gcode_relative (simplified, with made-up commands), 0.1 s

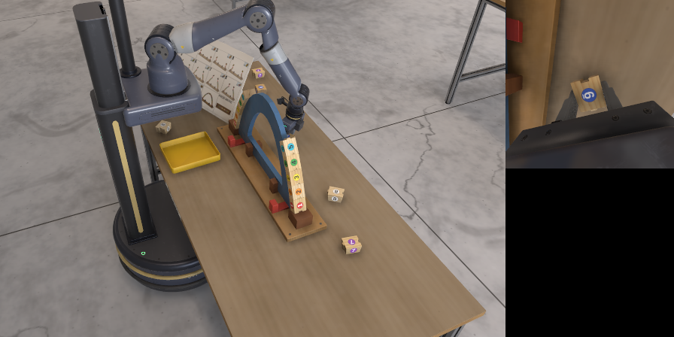R 473 -211 31, -10 14 -99, 85 53 -1, 43. Base. Camera -215 -1501 1170, 29 69 -67, 93 -38 1

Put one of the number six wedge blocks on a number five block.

G91 G1 X-5.3 Y-2.6 Z21.8 A-2.4 B-0.2 C-1.5 S33.7
